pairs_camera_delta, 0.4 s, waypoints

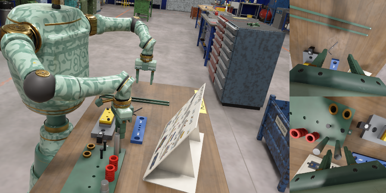R -98 142 1000, -10 91 41, -41 -41 81, 38. L -3 -82 1381, -8 91 40, 99 12 -6, 66. Base. Camera 663, 9 -91 -42

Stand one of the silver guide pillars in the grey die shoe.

R: position x=-1 y=+0 z=+0 rotation rx=+0.0 ry=+0.4 rz=+0.3 grip=-38 | L: position x=+0 y=+0 z=+0
